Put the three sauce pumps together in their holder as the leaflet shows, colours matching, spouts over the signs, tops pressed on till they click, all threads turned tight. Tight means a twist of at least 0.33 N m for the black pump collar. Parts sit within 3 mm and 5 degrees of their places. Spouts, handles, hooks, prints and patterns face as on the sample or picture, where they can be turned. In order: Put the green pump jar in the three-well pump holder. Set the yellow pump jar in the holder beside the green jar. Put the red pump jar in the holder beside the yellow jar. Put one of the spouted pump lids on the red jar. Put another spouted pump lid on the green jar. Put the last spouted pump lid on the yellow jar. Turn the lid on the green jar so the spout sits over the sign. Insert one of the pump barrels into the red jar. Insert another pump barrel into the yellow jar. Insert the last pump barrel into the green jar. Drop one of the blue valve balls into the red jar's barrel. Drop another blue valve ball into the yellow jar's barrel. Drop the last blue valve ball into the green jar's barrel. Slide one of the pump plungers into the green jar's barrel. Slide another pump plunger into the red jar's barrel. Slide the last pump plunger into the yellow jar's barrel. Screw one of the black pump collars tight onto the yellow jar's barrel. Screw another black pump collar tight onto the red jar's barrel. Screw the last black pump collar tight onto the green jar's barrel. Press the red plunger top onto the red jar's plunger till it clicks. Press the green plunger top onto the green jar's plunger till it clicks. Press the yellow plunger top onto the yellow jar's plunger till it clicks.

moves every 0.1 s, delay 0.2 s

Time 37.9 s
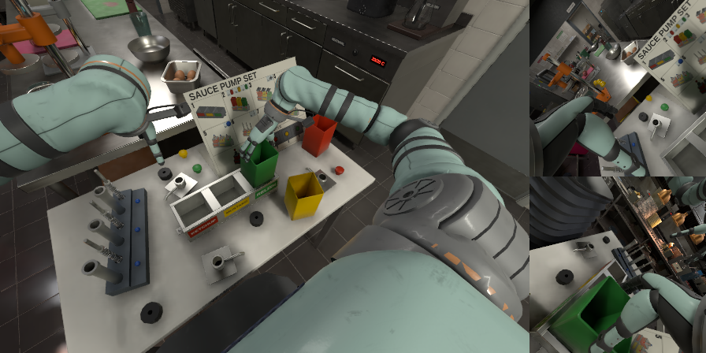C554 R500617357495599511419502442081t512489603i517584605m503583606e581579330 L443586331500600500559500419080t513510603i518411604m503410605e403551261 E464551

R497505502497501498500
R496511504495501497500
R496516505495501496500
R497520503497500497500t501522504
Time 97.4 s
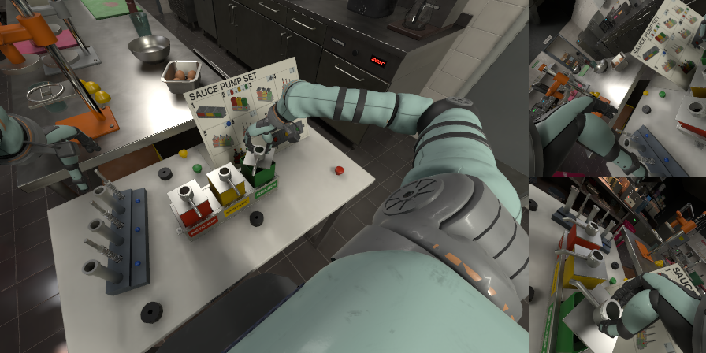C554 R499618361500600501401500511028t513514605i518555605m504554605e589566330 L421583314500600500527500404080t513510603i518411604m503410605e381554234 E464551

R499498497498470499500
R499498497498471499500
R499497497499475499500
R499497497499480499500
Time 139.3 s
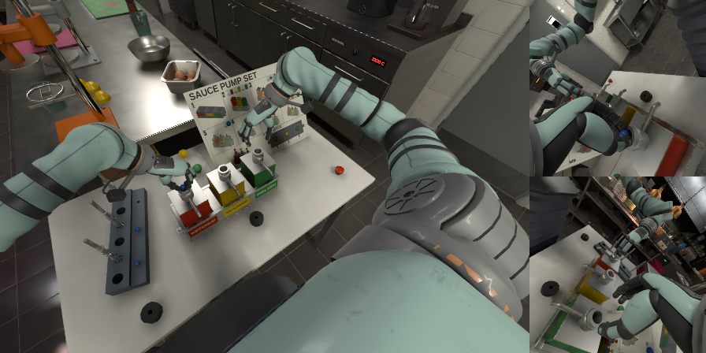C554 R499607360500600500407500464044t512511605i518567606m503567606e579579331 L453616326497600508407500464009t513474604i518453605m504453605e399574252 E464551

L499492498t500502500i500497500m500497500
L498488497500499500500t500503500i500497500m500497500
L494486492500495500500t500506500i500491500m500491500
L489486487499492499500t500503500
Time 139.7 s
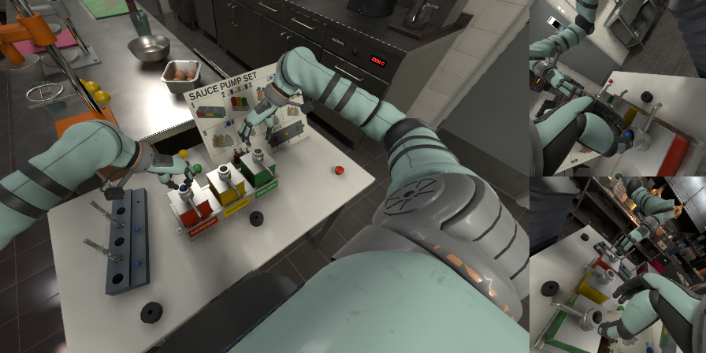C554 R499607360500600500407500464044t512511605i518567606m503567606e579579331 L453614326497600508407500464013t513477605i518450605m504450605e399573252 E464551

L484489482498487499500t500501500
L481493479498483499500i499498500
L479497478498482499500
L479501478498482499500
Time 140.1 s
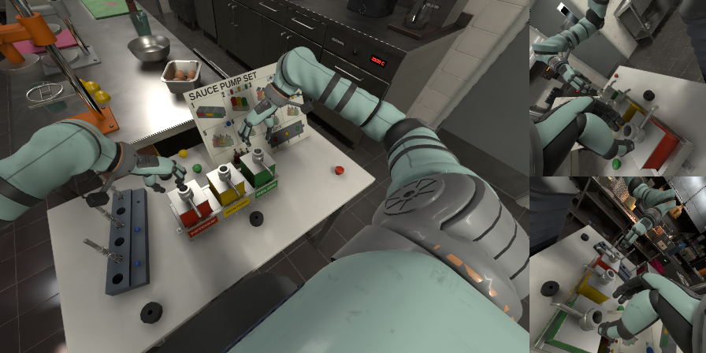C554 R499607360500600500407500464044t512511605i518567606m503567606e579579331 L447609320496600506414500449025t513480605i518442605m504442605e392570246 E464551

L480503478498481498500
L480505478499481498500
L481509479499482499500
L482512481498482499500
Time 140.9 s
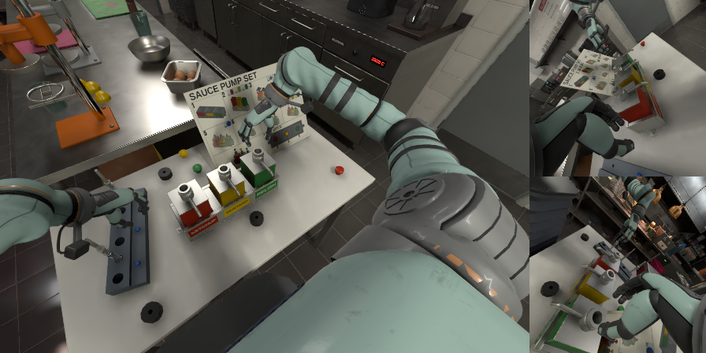C554 R499607360500600500407500464044t512511605i518567606m503567606e579579332 L431617304500600500454500411025t513480605i517442605m504442605e380570223 E464551

L499508498
L500504499
hold
L500500498
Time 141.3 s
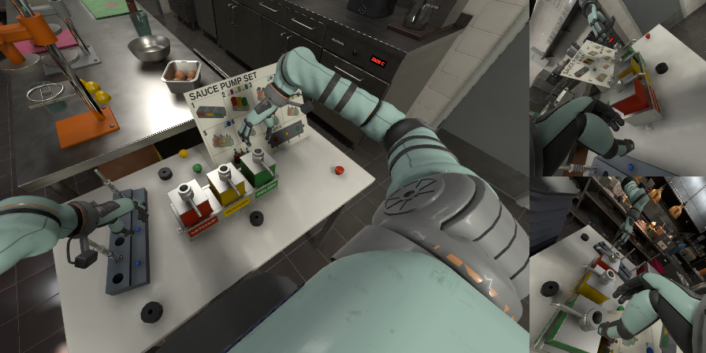C554 R499607360500600500407500464044t512511605i518567606m503567606e579579332 L430622303500600500459500409025t513480605i517442605m504442605e380574219 E464551

L500499498
hold
L500498499
R500493498e501489501 L500493499e500492501
R500484498e504472502 L500484499e501481501
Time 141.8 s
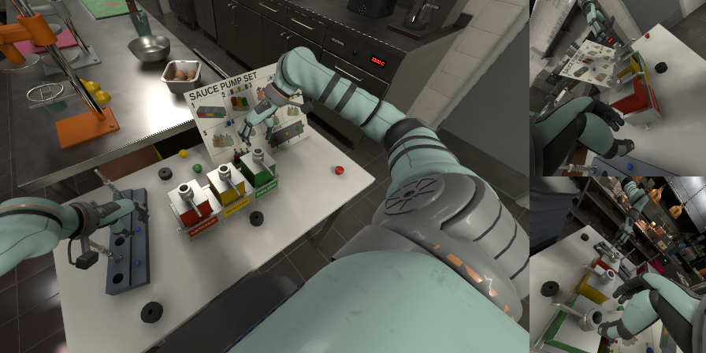C554 R499607360500600500407500464044t512511605i518567606m503567606e579579332 L430623302500600500459500409025t513480605i517442605m504442605e380575219 E464551

R501477499e504462502 L500477499e501473500
R501475498e503463502 L501475498e502472501
R500477498e501469501 L501478498e502474501
R500483499e499474500 L500484499e502478500
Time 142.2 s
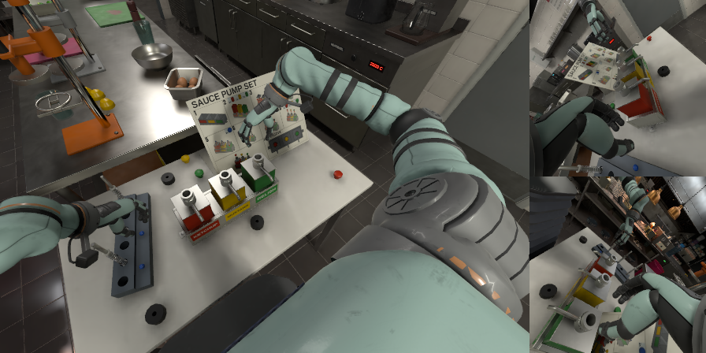C553 R498606361500600500407500464044t512511605i518567606m503567606e580575334 L428622304500600500459500409025t513480605i517442605m504442605e379574221 E464551

R499492500e500484500 L499492499e502487500
Re499494501
L500500499
hold
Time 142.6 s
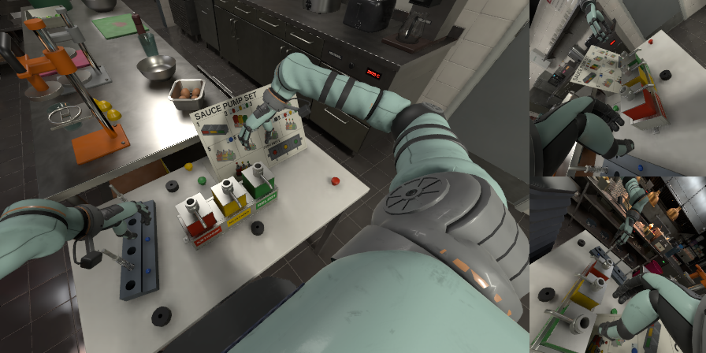C552 R497608363500600500407500464044t512511605i518567606m503567606e579571336 L427624305500600500459500409025t513480605i517442605m504442605e379572222 E464551

hold
hold
R501498498 B500496500
B500488500
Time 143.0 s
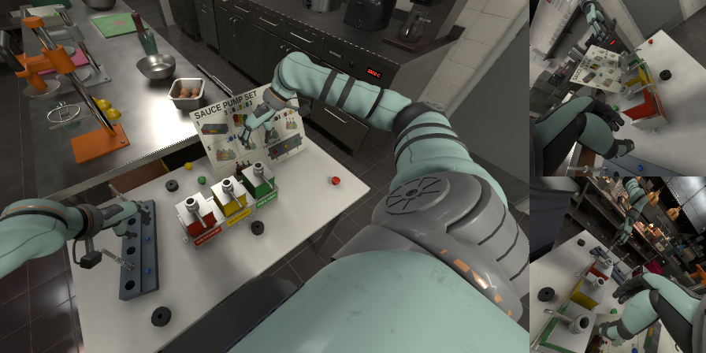C553 R497608363500600500407500464044t512511605i518567606m503567606e579570335 L428624305500600500459500409025t513480605i517442605m504442605e379572222 E464551

B500478500
B500468500
B500459500
B501451501
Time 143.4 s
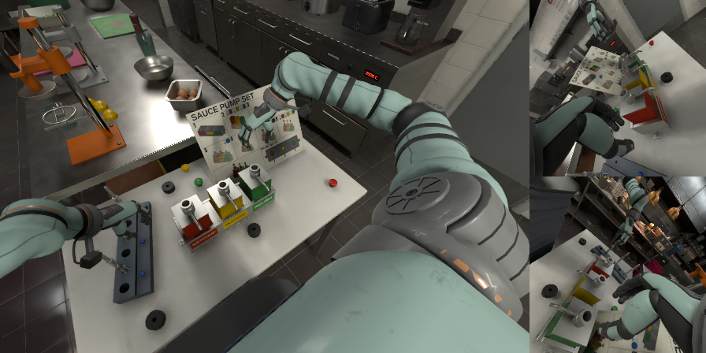C552 R498607364501600500407501464044t512511605i518567606m503567606e580571336 L428624306501600500459501409025t513480605i517442605m504442605e380572223 E464551

B501445501
B500440500
B500436500
B500434501
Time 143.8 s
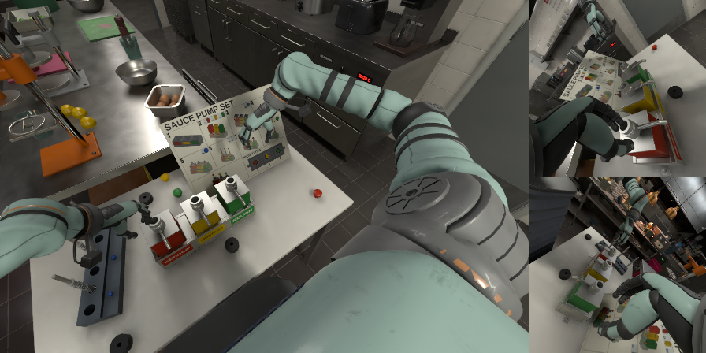C553 R497608363500600500407500464044t512511605i518567606m503567606e577570334 L428624305500600500459500409025t513480605i517442605m504442605e376572221 E464551

B500435501
B501437500
B501439500
B500444500
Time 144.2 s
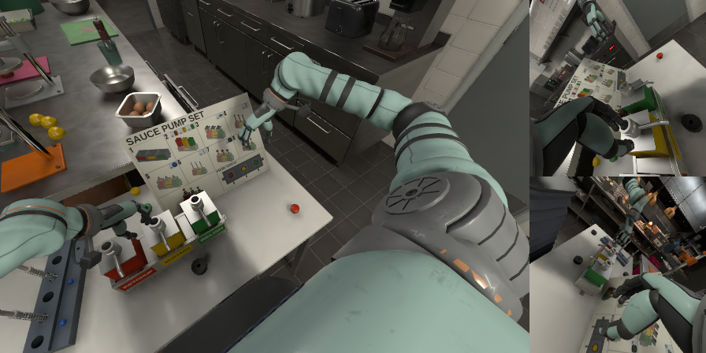C553 R497608363500600500407500464044t512511605i518567606m503567606e576570333 L427624305500600500459500409025t513480605i517442605m504442605e375572220 E464551

B500451500
B500459501
B500468501
B500477500
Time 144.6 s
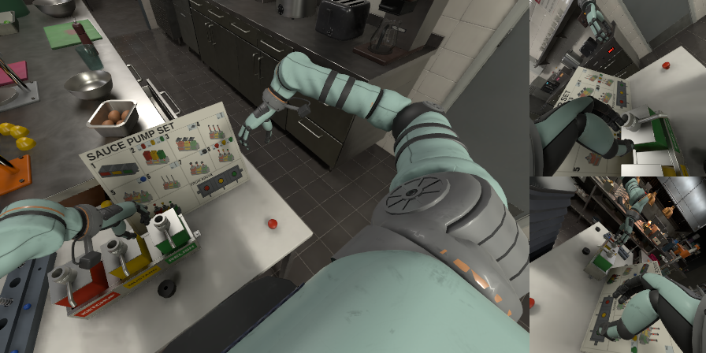C553 R497608362500600500407500464044t512511605i518567606m503567606e576570333 L427623305500600500459500409025t513480605i517442605m504442605e375572219 E464551

B500487500
hold
hold
hold
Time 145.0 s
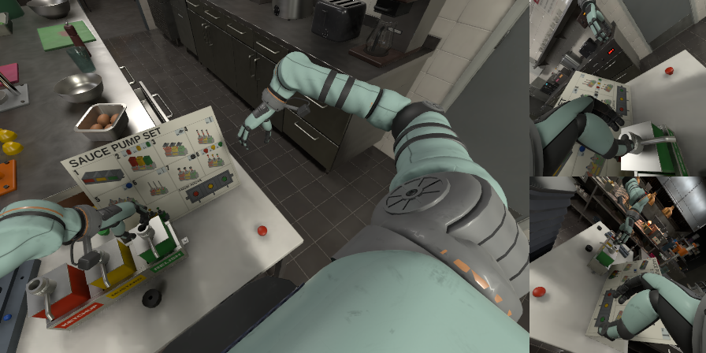C553 R496608362500600500407500464044t512511605i518567606m503567606e577570334 L426623305500600500459500409025t513480605i517442605m504442605e377572220 E464551

hold
hold
hold
hold
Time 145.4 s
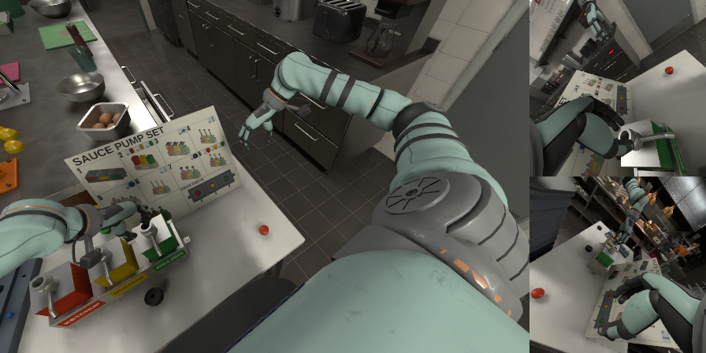C552 R498608363500600500407500464044t512511605i518567606m503567606e580570336 L428624305501600500459500409025t513480605i517442605m504442605e379572223 E464551

hold
hold
E501500
E515502
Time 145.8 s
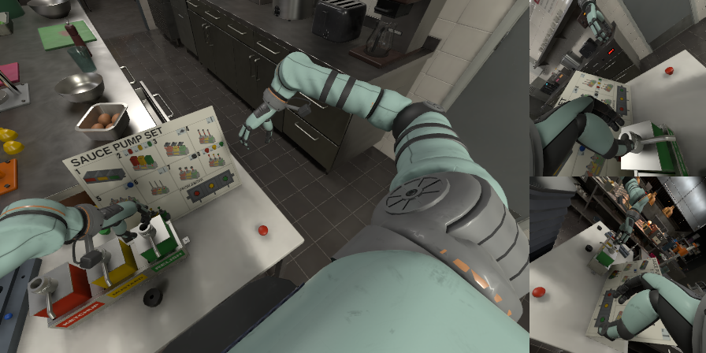C553 R497608363500600500407500464044t512511605i518567606m503567606e579570335 L427624305500600500459500409025t513480605i517442605m504442605e378572222 E464551

E543505
E576509
E606513
E624515
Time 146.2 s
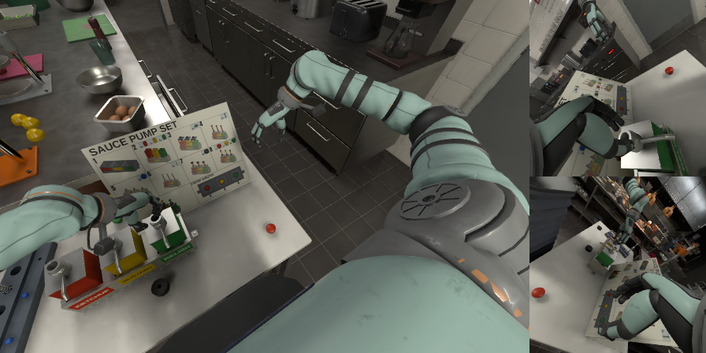C553 R511607363500600500403500474044t512511605i518567606m503567606e590570327 L436623313500600500450500414025t513480605i517442605m504442605e379571235 E470552

E627515
E614514
E586511
E551506
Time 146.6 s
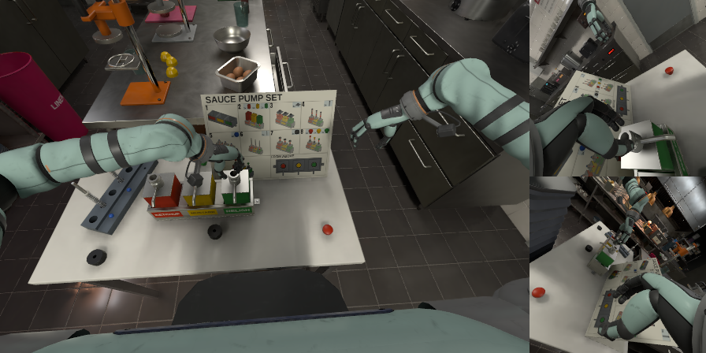C557 R576606341500600500403500526044t512511605i518567606m503567606e626569270 L486622335500600500413500450025t513480605i517442605m504442605e397570297 E500555

hold
hold
hold
hold
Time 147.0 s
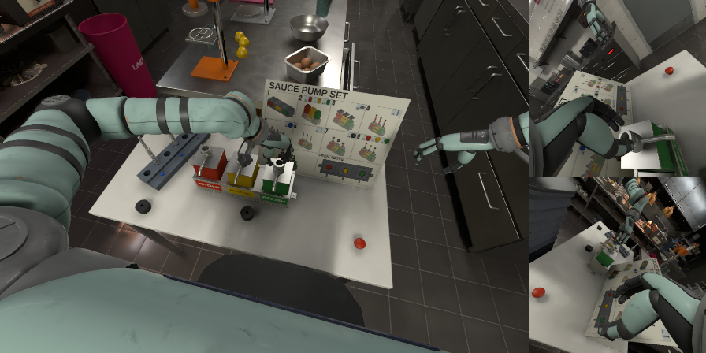C559 R599606321500600500412500548044t512511605i518567606m503567606e632568241 L510622336500600500404500472025t513480605i517442605m504442605e415570319 E513557

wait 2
L494499500t500503500i500497500m500497500
L488498501t500506500i500494500m500494500
L478498503500499500500
L468499505
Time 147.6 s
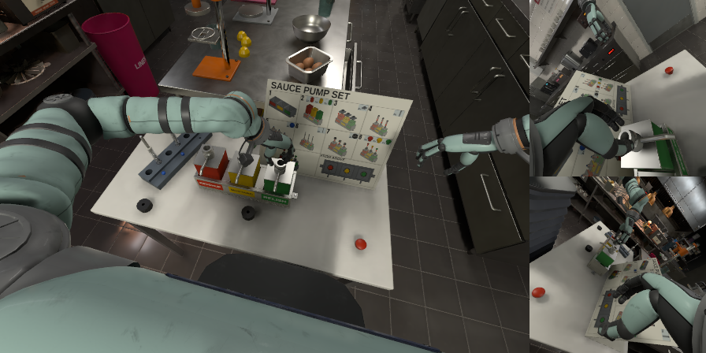C559 R600606320500600500412500548044t512511605i518567606m503567606e632568240 L510622337500600500404500472026t513480605i517442605m504441605e415570319 E514557

L458498507500498500500
L451498509500496500500
L449498510500495500500
L448499510500494500500
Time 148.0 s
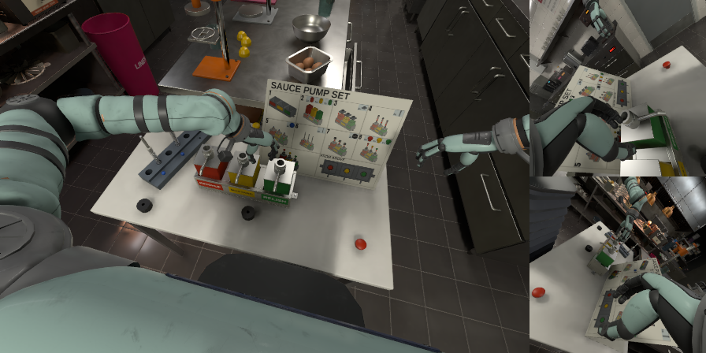C559 R600606320500600500412500548044t512511605i518567606m503567606e632568240 L496621339500600500405500470036t513485605i517436605m504436605e404566314 E514557

L448499510500493500500
L448498510500493501500
L447498510500494501500
L448498510500494500500
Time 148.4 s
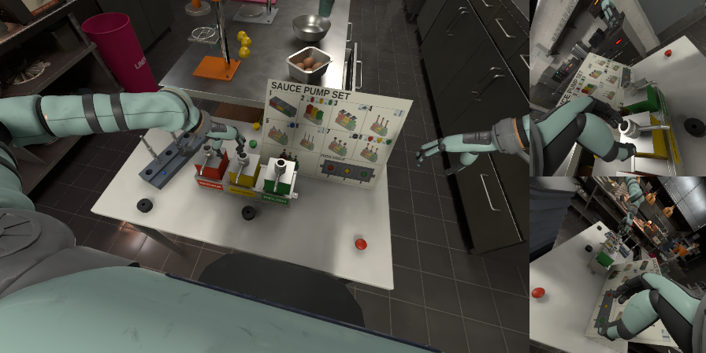C559 R600606321500600500412500548044t512511605i518567606m503567606e632569240 L474621344501600500408501462036t513485605i517436605m504436605e389558303 E514557

L448499510500494500500
L448500510500494501500
L448501510500494501500
L448503510500494500500
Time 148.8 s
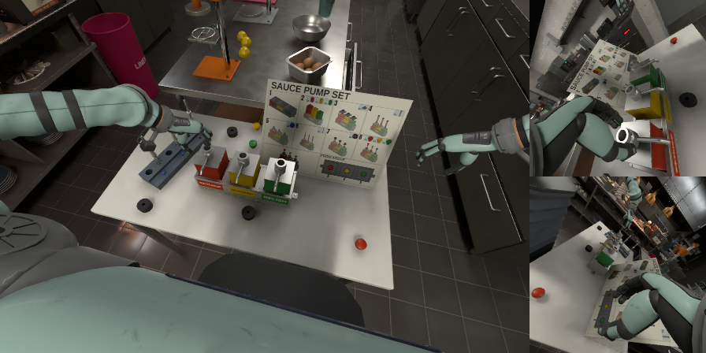C559 R600606321500600500412500548044t512511605i518567606m503567606e632569240 L451621349501600500412501453036t513485605i517436605m504436605e381550292 E514557

L449508510500494500500
L451513509500494500500
L455520508500494501500
L461527507500494501500
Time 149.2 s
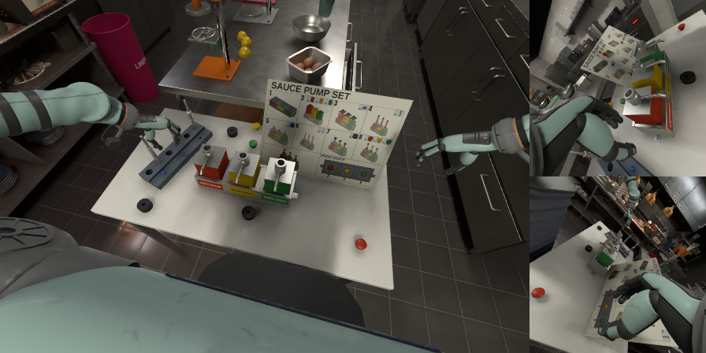C559 R600606321500600500412500548044t512511605i518567606m503567606e632569240 L428623354501600500416500445036t513485605i517436605m504436605e377547285 E514557

L470534505501495501500
L479539504501497501500
L489542502e507532506
L496543500500499500500e510532508
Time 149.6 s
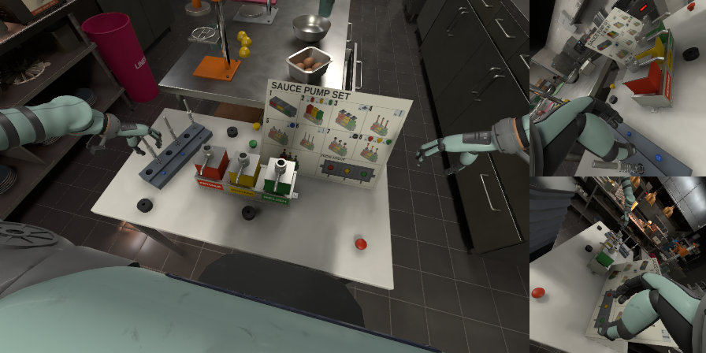C559 R600606321500600500412500548044t512511605i518567606m503567606e632569240 L410635358500600500422500438036t513485605i517436605m504436605e376555284 E514557

L500537499
L501529499
L501521498
L501513498
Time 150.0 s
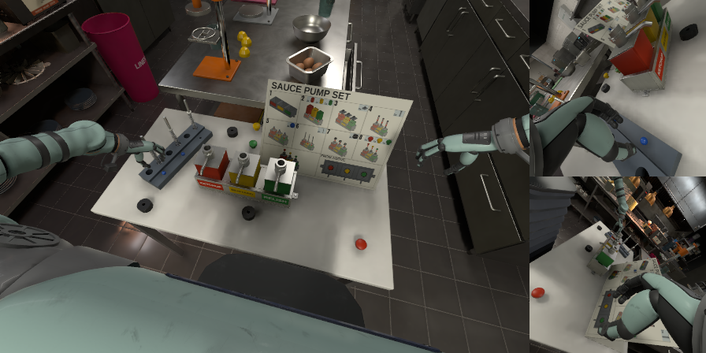C559 R600606321500600500412500548044t512511605i518567606m503567606e632569240 L407654358501600499423500437036t513485605i517436605m504436605e380569286 E514557

L501507499
L501503499
hold
hold
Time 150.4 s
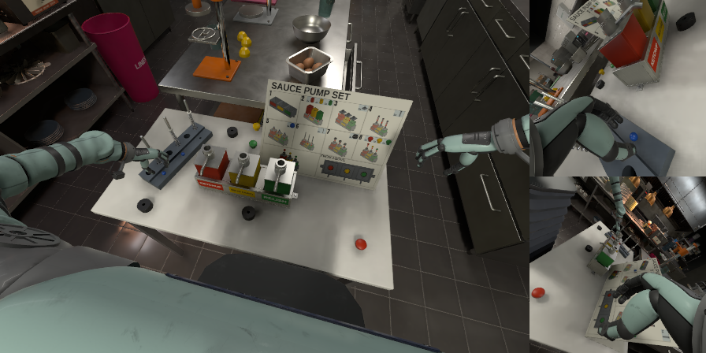C559 R600606321500600500412500548044t512511605i518567606m503567606e632569240 L407661358500600500423500437036t513485605i517436605m504436605e382575287 E514557

hold
hold
hold
L501499499
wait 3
L501499499t500494500i500505500m500505500
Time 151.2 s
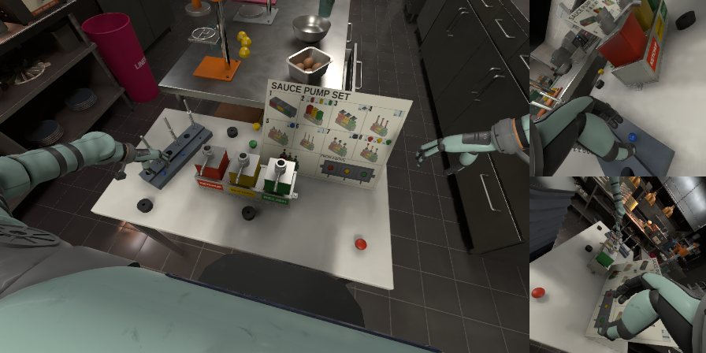C559 R600606321500600500412500548044t512511605i518567606m503567606e632569240 L407662358500600500423500437036t513485605i517436605m504436605e383576287 E514557

L501500499
L501504499t500494500m500505500
L501508499t500495500i500505500m500505500
L500510499t500495500m500505500
L500511499t500496500i500505500m500505500
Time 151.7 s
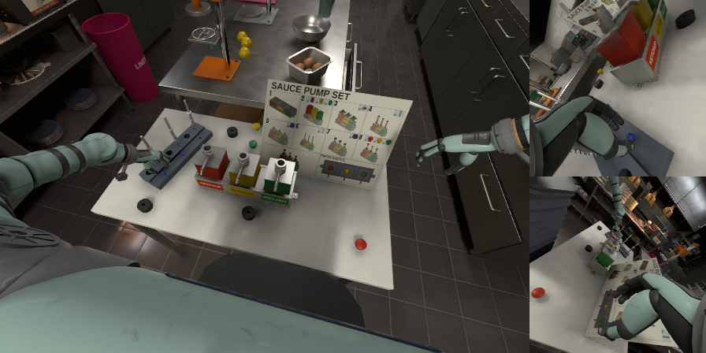C559 R600606321500600500412500548044t512511605i518567606m503567606e632569240 L408664358500600500423500437026t513479605i517441605m504441605e383577287 E514557

L500507499t500496500i500505500m500506500
L500503499t500495500i500505500m500506500
Li500505500m500506500
L500499499t500495500i500505500m500506500
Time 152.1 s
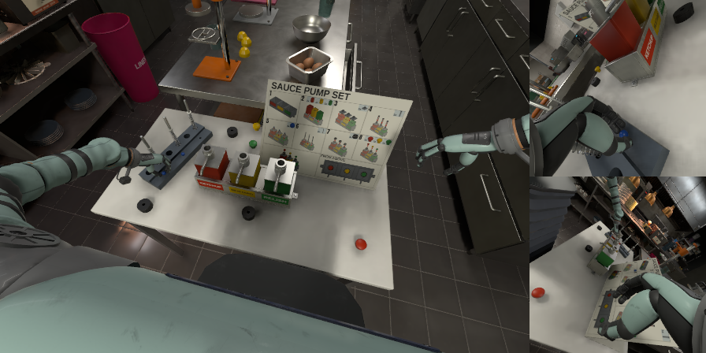C559 R600606321500600500412500548044t512511605i518567606m503567606e632569240 L408668358500600500423500437015t513475605i517447605m504448606e385581287 E514557

Lt499500500i500505500m500501500
Lt500497499i500501499m500502499
Lt500493497i500503498m500503498
Lt501489497i500504498m500504498
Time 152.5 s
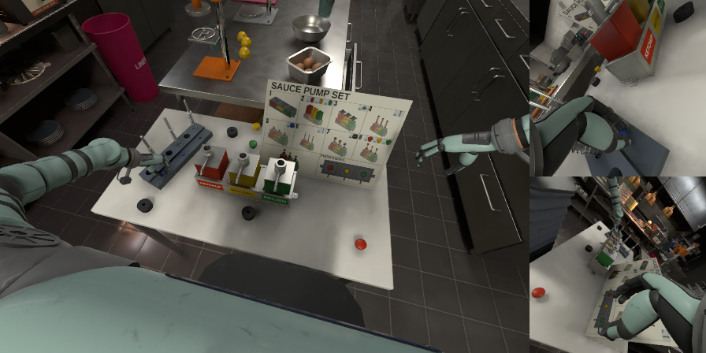C559 R600606321500600500412500548044t512511605i518567606m503567606e632569241 L407668358500600500423500437010t513473605i518451606m504451606e385581288 E514557

hold
Lt500491498
hold
L500498499
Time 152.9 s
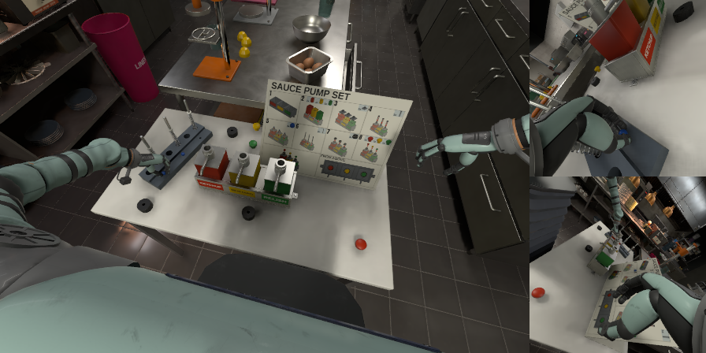C559 R600606321500600500412500548044t512511605i518567606m503567606e632569240 L408669358500600500423500437007t514471605i518451605m503451606e385581287 E514557

L500494499
L500487499
L500477499
L501467499
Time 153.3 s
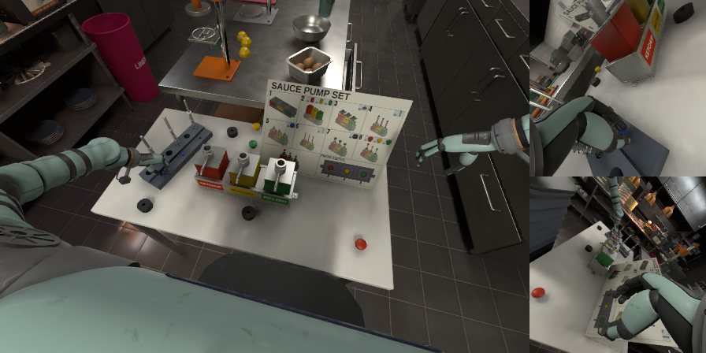C559 R600606321500600500412500548044t512511605i518567606m503567606e632569240 L408667358500600500423500437007t513471605i518451605m503451606e385581287 E514557

L502456499500501500500e487464499
L504449498500502500500
L510449497500504500500
L517453497500508500500
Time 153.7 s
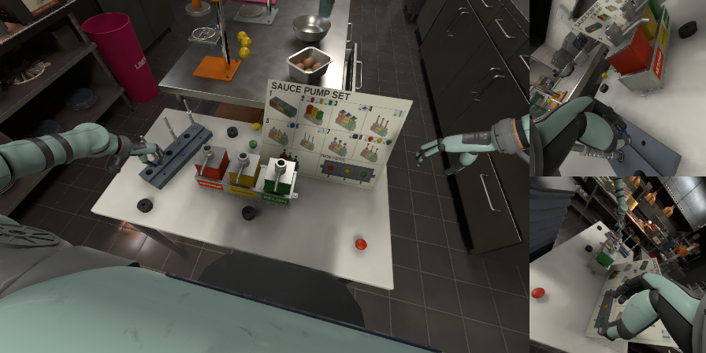C559 R600606321500600500412500548044t512511605i518567606m503567606e632569240 L408651358500600500422500437007t513471605i518451605m503451606e380569286 E514557

L527458496500511499500
L536462495499512499500
L543469494499513500500
L548476493500513500500
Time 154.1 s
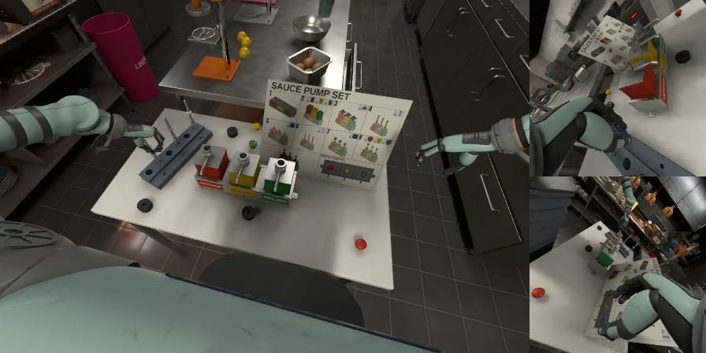C559 R600606321500600500412500548044t512511605i518567606m503567606e632569241 L417632357500600501415500447007t513471605i518451605m503451606e377555285 E514557

L551483492500513499500
L552487492500513499500e511505519
L553490493500513499500e514507522
L553493493499514500500
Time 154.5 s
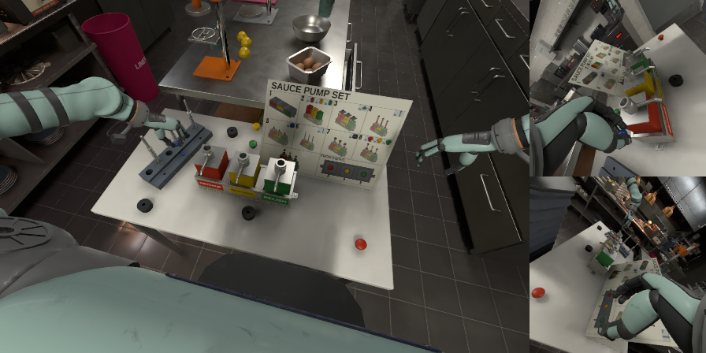C559 R600606321500600500412500548044t512511605i518567606m503567606e632569241 L439623354500600500406500465007t513471605i518451605m503451606e379552290 E514557

L553494492500514500500
L553496492500512499500
L550498493500511499500
L545501493500509500500
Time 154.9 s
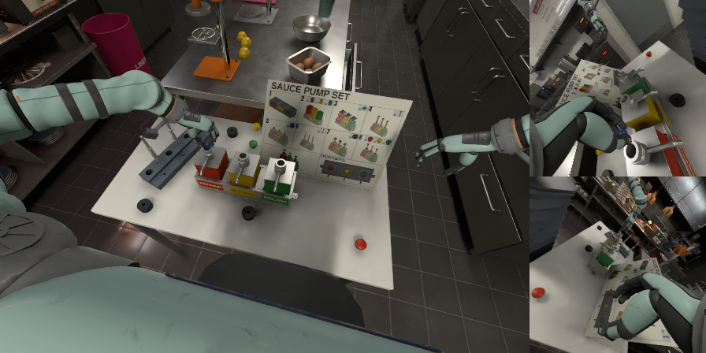C559 R600606321500600500412500548044t512511605i518567606m503567606e632569240 L462620351499600500401499485007t513471605i518451605m503451606e387557300 E514557

L537503494500506500500
L528506495500503499500
L518508496500502499500
L509508497
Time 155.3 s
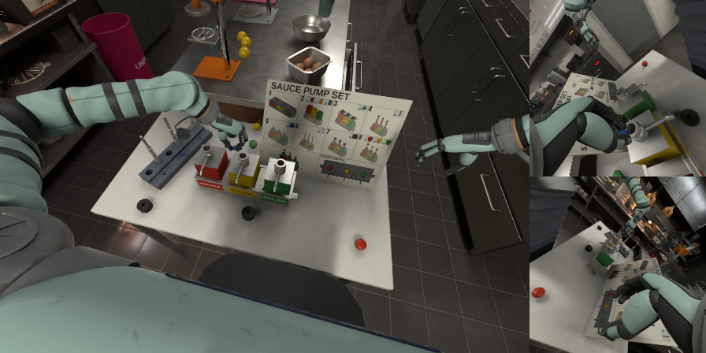C559 R600606320500600500412500548044t512511605i518567606m503567606e632569240 L481622349499600500400499497007t513471605i518451605m503451606e397563310 E514557

L502506498
L500504499
hold
hold
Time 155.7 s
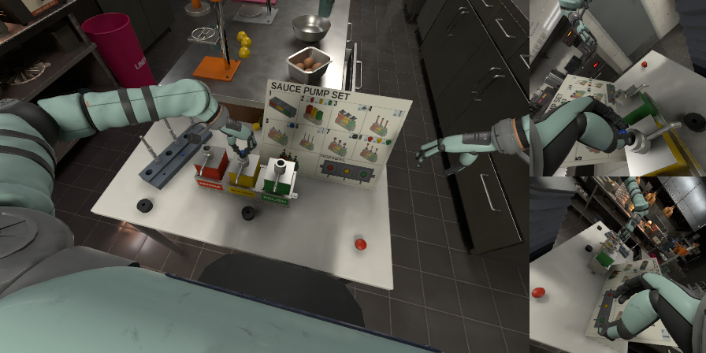C559 R600606320500600500412500548044t512511605i518567606m503567606e632569240 L485625348500600500400500499007t513471605i518451605m503451606e401566312 E514557

hold
hold
L499499499
L498499499
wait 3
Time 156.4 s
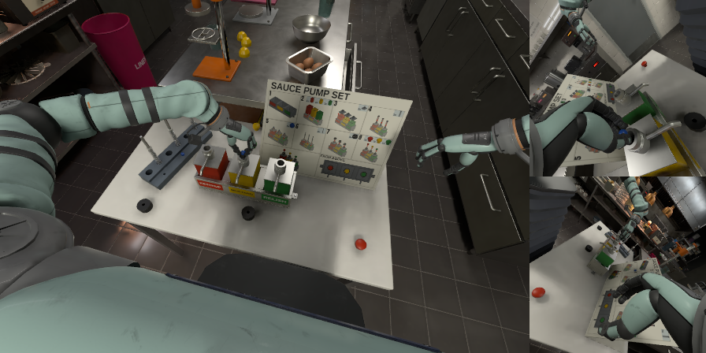C559 R600606321500600500412500548044t512511605i518567606m503567606e632569240 L485626348500600500400500499007t513471605i518451605m503451606e401567312 E514557

L499500499
L498501499
L498502498
L499502499
L500502499
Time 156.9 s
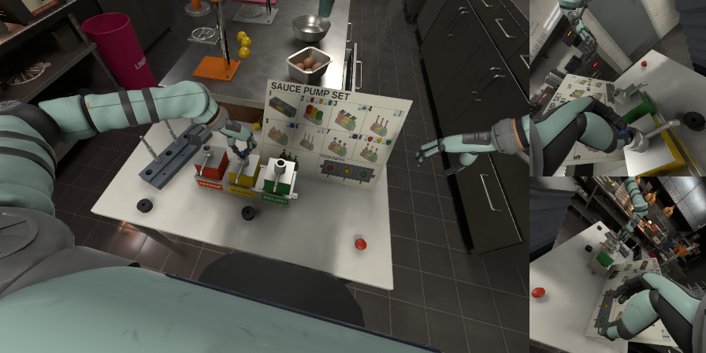C559 R600606321500600500412500548044t512511605i518567606m503567606e632569240 L484626348500600500400500499007t513471605i518451605m503451606e401567312 E514557

hold
L499500499
L499499499
hold
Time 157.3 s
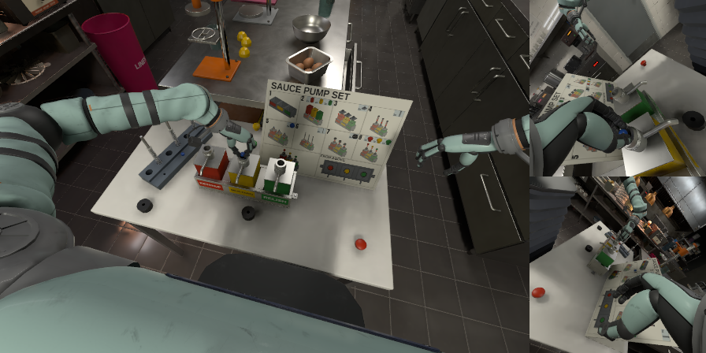C559 R600606321500600500412500548044t512511605i518567606m503567606e632569240 L484628348500600500400500499007t513471605i518451605m503451606e401568312 E514557

hold
Lt499494498i499503499
L499498499t500498500i500501500m500501500
L499497499t500501500i500499500m500499500
L500496499t500501500i500499500m500498500
L499493499t500502500i500498500m500498500
L496490500500499500500t500502500i500497500m500497500
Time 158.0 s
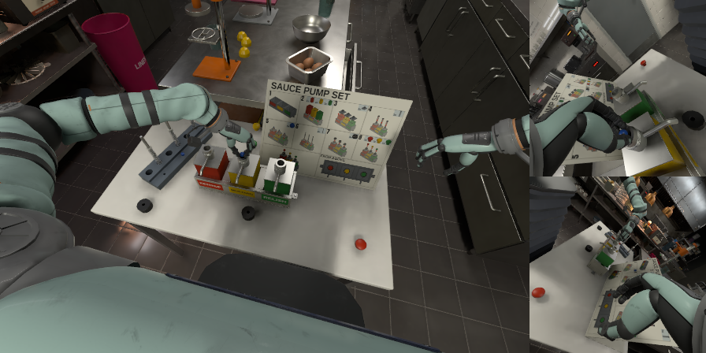C559 R600606321500600500412500548044t512511605i518567606m503567606e632569240 L484628348500600500400500499009t513472605i518450605m503450606e401568312 E514557

L489488504501498500500t500505500i500494500m500494500
L481488509501496500500t500510499i500489500m500489499
L471491514500492500500t500511499i500489500m500489499
L463495518501487500500e483488488
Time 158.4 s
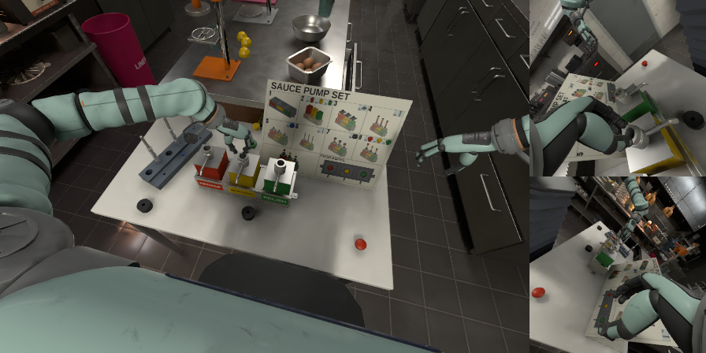C559 R600606320500600500412500548044t512511605i518567606m503567606e632569240 L482624349500600500400500497015t513475605i518447605m503447606e399565311 E514557

L460499519502484500500e482488486
L460501519501482500500
L460502519501481501500
L461503518502482501500
